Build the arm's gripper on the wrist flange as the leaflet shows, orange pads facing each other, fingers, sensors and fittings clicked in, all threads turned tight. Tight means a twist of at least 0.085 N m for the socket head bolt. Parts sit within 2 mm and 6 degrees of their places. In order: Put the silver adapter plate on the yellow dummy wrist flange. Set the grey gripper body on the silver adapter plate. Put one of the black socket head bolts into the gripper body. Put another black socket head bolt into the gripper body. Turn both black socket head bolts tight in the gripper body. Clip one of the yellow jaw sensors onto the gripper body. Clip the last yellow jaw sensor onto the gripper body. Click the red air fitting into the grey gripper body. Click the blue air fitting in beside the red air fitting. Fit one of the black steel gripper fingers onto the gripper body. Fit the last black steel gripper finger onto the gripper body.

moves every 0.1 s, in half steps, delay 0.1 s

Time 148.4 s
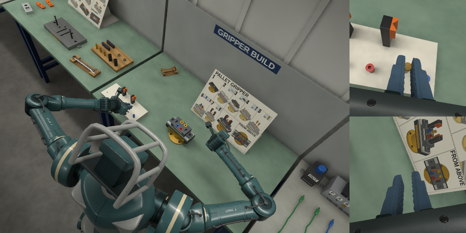C555 R592774409532576557569440541014e608729311 L475791467550570552572500431010e381729413

L589434465500502500500e558470537
L597446462e567474539
L601454458e580474540
L606460458500502500500e589480538
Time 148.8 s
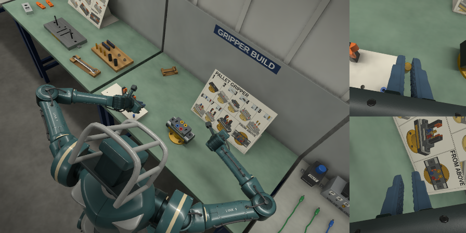C555 R592774409532576557569440541014e608729311 L496778458550570551572500430010e396722421

L607466456e598480534
L606474458500502500500e602478526
L609480458502502499500e604484519
L610484457e611492511
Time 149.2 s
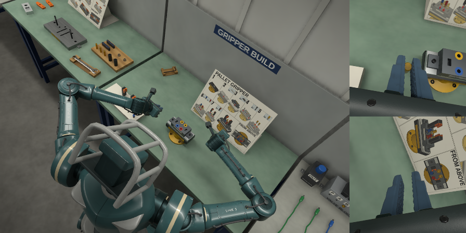C555 R592774409532576557569440541014e608729311 L520772449550570551570500429010e419718427

L611490454499502498500e612494503
L609498455499504498500e611498494
L603510457e606508488
L591520461502502499500e595516483
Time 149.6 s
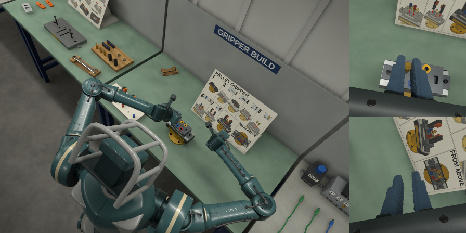C555 R592774409532576557569440541014e608729311 L544772439551570549569500428010e444718426

L562526476
L529526488
L509518496500502500500
hold
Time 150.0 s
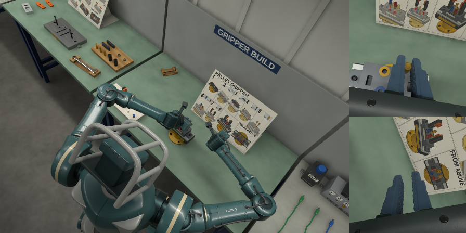C555 R592774409532576557569440541014e608729311 L553777435552570549569500427010e453722424

hold
L494504505
L489508506
L489514506499500498500
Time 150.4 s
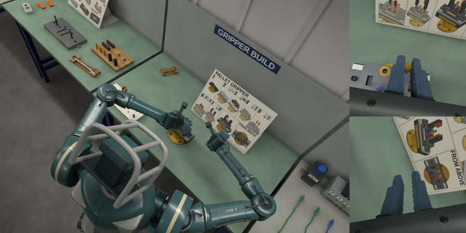C555 R592774409532576557569440541014e608729311 L552778436552570549569500427010e452722425

L494518502
L498520501
L500518500
L500514500
